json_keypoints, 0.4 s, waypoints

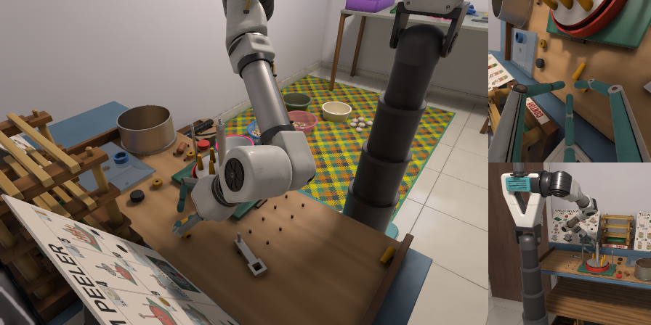R 608 -232 73, 2 -66 -75, 24 73 -64, 22, tips 0 -17 199, 15 8 199, -15 9 199. Base. Camera 866 172 567, -60 -53 -60, -65 76 -2
{"arm": {"points": [605.0, -152.8, 163.4, 602.7, -247.2, 86.6, 612.7, -216.8, 60.1], "thumb": [0.0, -17.3, 199.3], "index": [14.7, 8.5, 199.4], "middle": [-15.1, 8.5, 199.1]}, "base": [0.0, 0.0, 0.000]}

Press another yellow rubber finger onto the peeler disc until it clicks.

{"arm": {"points": [605.7, -155.5, 150.8, 603.6, -249.7, 73.5, 613.6, -218.9, 47.1], "middle": [-15.9, 9.0, 199.3]}}
